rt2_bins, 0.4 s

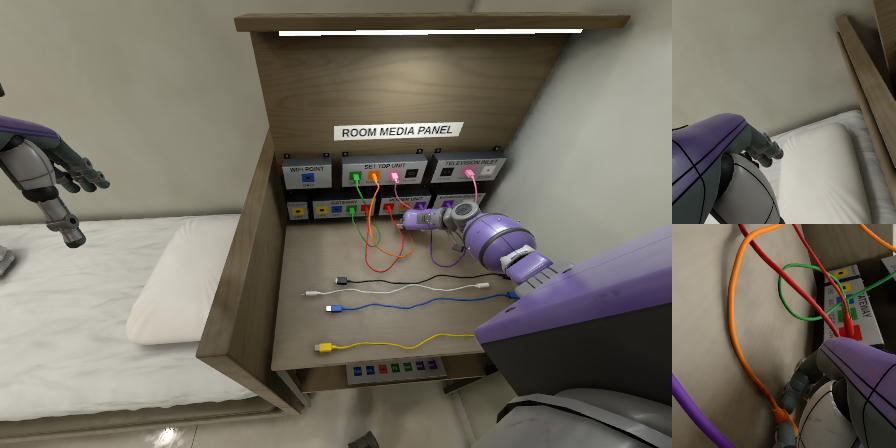R 509 -509 802, 56 -30 -77, 53 85 5, 0, tips 16 34 106, 21 56 107, 7 44 64, -10 42 57. L 468 153 1187, 0 0 -100, -100 0 0, 96, tips 15 12 123, 21 -106 124, 4 -106 125, -13 -107 122. Base. Head -27 46. Camera 130 -36 1376, 62 -31 -72, -45 -89 0

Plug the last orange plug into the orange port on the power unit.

0 129 128 128 141 120 128 255 128 122 131 128 132 131 128 128 128 128 128 128 128 128 128 128 128 128 0 128 128 128 128 128 128 128 128 128 128 128 128 128 128 128 128 128
